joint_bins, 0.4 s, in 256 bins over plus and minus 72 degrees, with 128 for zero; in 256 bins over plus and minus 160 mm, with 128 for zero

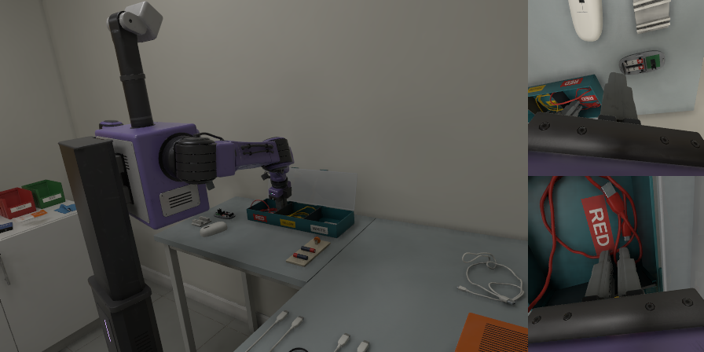R joints 81 -4 69 50 78 64 -64, 593 78 26, 15 20 -97, 97 17 19, 12. L joints 145 83 28 140 61 81 -164, 376 257 163, 17 -13 -98, 28 96 -8, 0. Torso joints 762. Base. Camera -336 -1012 573, 60 76 -26, 76 -64 -12

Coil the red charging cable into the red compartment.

128 128 128 127 128 128 127 32 128 128 128 128 128 128 128 0 128 128 128 128
